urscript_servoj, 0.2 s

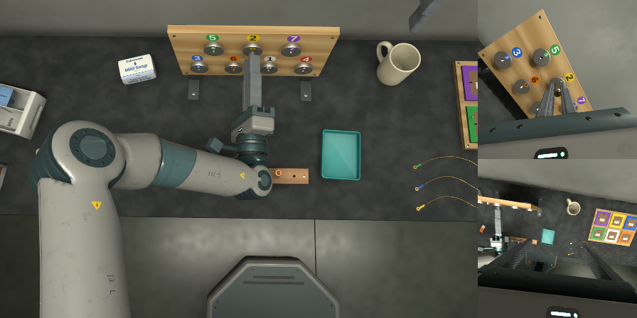R joints 91 25 -64 76 84 -116 50, 699 -182 457, 0 0 -100, 0 -100 0, 128. L joints 79 20 -133 100 -22 -93 -158, 748 121 218, 100 0 0, 0 -35 94, 15. Torso joints 894. Camera 395 142 928, 20 1 -98, 2 -100 0
servoj([1.5802, 0.4360, -1.1157, 1.3294, 1.4582, -2.0173, 0.8676]) # right
rq_move(0) # right
servoj([1.3804, 0.3446, -2.3240, 1.7407, -0.3801, -1.6174, -2.7492]) # left
rq_move(225) # left
set_torso([0.894])

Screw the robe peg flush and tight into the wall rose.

servoj([1.5804, 0.4357, -1.1157, 1.3284, 1.4582, -2.0171, 0.8672]) # right
servoj([1.3985, 0.3243, -2.3569, 1.7376, -0.3544, -1.6315, -2.8429]) # left
rq_move(255) # left
